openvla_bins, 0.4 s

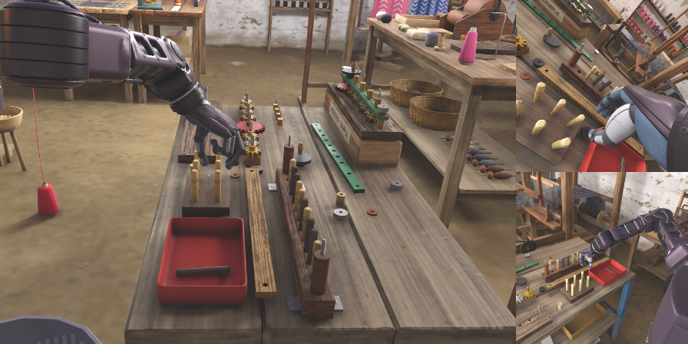R -74 -20 868, -8 90 43, 100 4 8, 30, tips 12 18 104, 20 60 105, 5 61 105, -8 34 56, -18 33 50. Base. Camera 482, 5 -90 -43

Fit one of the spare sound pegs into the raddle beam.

126 134 143 127 128 124 96 128 128 128 128 128 128 128 128 128 128 128 128 128 128 128 128 128 128
